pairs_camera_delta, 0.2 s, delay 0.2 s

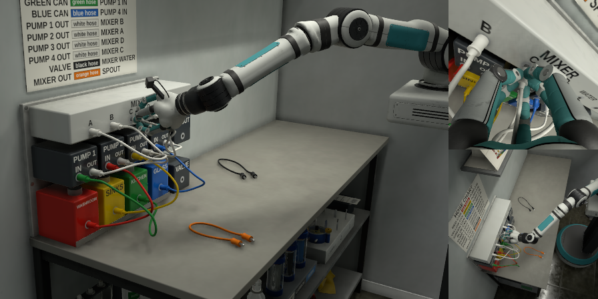R -226 -81 1425, -80 22 56, 59 7 81, 11, tips 0 -12 146, 12 -4 146, 9 10 146, -7 13 146, -14 -4 145. Base. Camera 641, 3 -96 -29

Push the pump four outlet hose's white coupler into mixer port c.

position x=-8 y=-1 z=+4 grip=+10 thumb thumb_x=+0 thumb_y=+25 thumb_z=-19 index index_x=-33 index_y=+11 index_z=-28 middle middle_x=-20 middle_y=-27 middle_z=-28 ring ring_x=+19 ring_y=-31 ring_z=-29 little little_x=+33 little_y=+10 little_z=-27 | base forward=+0 left=+0 turn_left=+0.0
